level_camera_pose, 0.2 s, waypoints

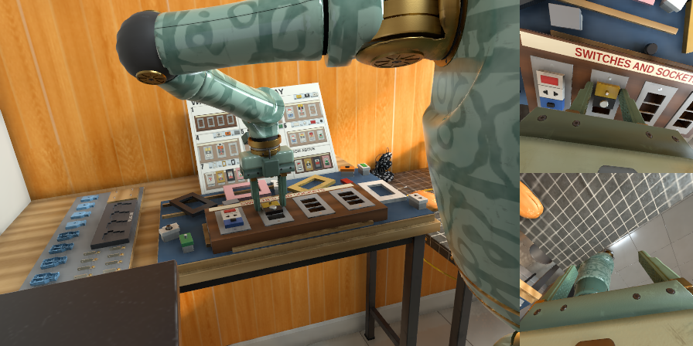R 693 294 825, 0 100 0, 99 0 -12, 110. L -7 341 734, 0 100 1, 97 0 23, 48. Base. Camera 408, -3 34 94, 100 8 0
R673574456500600500599500488110 L498585433500600501597500523048 B500500500

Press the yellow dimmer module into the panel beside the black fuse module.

L498585434
